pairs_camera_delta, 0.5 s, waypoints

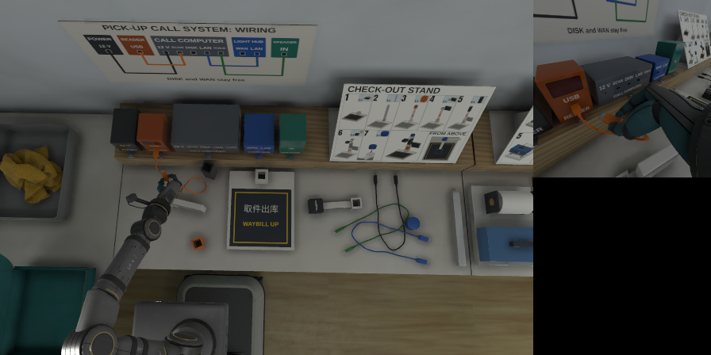R -313 3 1184, -38 -41 83, 85 -52 13, 6, tips 14 25 104, 13 49 105, 6 38 53. Base. Camera 1314, 0 -22 -98

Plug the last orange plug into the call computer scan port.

position x=+52 y=-26 z=+9 rotation rx=-0.7 ry=+6.0 rz=+24.2 grip=-6 thumb thumb_x=+0 thumb_y=+7 thumb_z=-2 index index_x=+2 index_y=-8 index_z=-3 middle middle_x=+0 middle_y=+0 middle_z=+0 | base forward=+0 left=+0 turn_left=+0.0
